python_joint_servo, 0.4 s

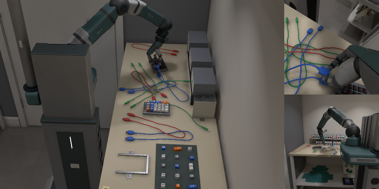R joints 52 50 78 77 -137, 341 -422 84, -28 -31 -91, -4 95 -32, 5, tips 16 32 125, 18 61 126, 7 44 64. Torso joints 665. Base. Camera -1418 -406 1184, 80 3 -60, 4 -100 0
arm.servo_j([0.915, 0.866, 1.356, 1.337, -2.383])
arm.gripper.move(0.005)
arm.move_thumb(0.016, 0.032, 0.125)
arm.move_index(0.018, 0.061, 0.126)
arm.move_middle(0.007, 0.044, 0.064)
torso.move(0.665)
base.move(0.000, 0.000, 0.000)

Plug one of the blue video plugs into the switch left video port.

arm.servo_j([0.934, 0.810, 1.418, 1.142, -1.919])
arm.gripper.move(0.000)
arm.move_thumb(0.019, 0.057, 0.115)
arm.move_index(0.020, 0.036, 0.115)
arm.move_middle(0.007, 0.045, 0.062)
